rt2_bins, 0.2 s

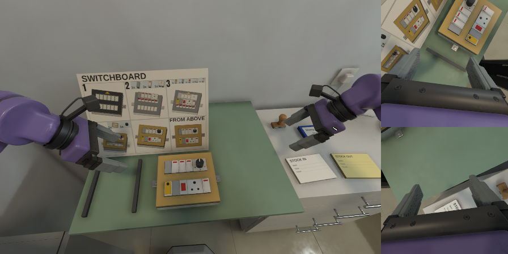R 442 -351 134, 13 48 -87, 97 -26 1, 94. L 380 177 175, 20 -49 -85, -93 -37 0, 94. Base. Camera 128 -4 552, 65 -4 -76, -6 -100 0

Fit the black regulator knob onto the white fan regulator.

1 128 128 128 128 128 128 1 128 128 128 128 128 128 0 128 128 128
